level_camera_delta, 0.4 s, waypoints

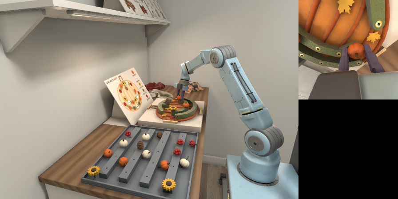R 198 416 1173, -18 98 -10, -51 -1 86, 34. Base. Camera 1363, -1 34 94, 100 4 0

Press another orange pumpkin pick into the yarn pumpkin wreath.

R500498500499500500515 B500500500
